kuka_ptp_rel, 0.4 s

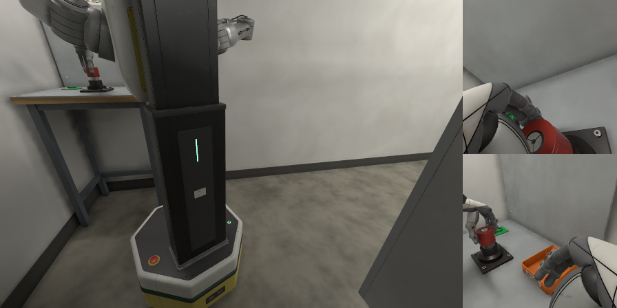R joints 85 79 -65 128 -95 45 -100, 485 -77 1053, -8 58 -81, 99 16 2, 66, tips 12 10 134, 25 92 135, 7 92 135, -11 44 71. L joints 123 65 -129 120 65 -45 93, 668 228 986, -1 0 -100, -100 -7 1, 62, tips 12 -11 134, 25 -90 136, 7 -90 136, -11 -90 131. Torso joints 614. Base. Camera -693 218 1022, 74 -51 -43, -56 -83 1

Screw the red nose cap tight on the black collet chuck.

R: PTP_REL {A1 0.08, A2 -0.11, A3 -0.01, A4 0.05, A5 -0.15, A6 0.10, A7 0.21}
R: GRIP(66.5)
L: PTP_REL {A1 -0.42, A2 -12.34, A3 5.43, A4 -7.72, A5 20.34, A6 -27.21, A7 34.53}
L: GRIP(62.6)
